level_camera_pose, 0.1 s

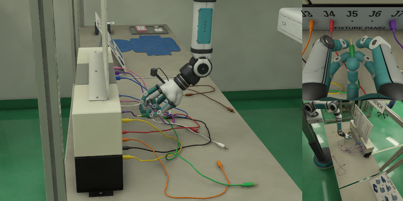R -11 612 1520, -74 67 -9, 47 60 65, 23, tips 0 -24 146, 23 -8 147, 5 11 144, 13 -17 93, -14 -1 144. Base. Camera 716, 0 35 94, 100 0 0
R497653630426567491547560565023t500500500i500500500m500500500r500500500l500500500 B500500500

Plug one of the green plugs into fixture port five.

R488658629426567494549560563008t500499500i499500500m490491492l512506492
